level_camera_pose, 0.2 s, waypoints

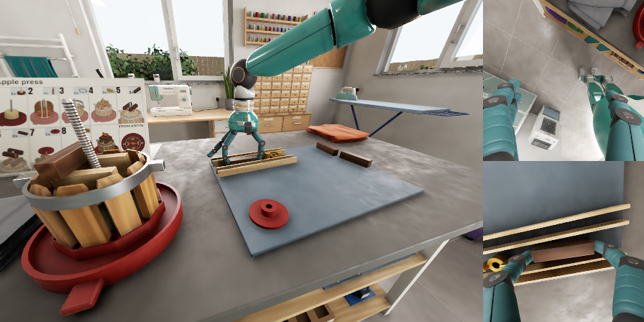R 5 217 473, -1 100 1, -98 0 -20, 114, tips 0 -54 146, 12 51 148, -12 104 128. L -402 -110 -232, 0 100 0, 74 0 67, 126, tips 0 75 145, 12 -74 147, -12 -74 147. Base. Head -42 26. Camera 1071, 0 44 90, 100 0 0
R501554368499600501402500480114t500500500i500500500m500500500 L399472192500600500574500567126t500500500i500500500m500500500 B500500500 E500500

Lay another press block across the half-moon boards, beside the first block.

R501554368499600501402500480099t500507500i500494500m500501499
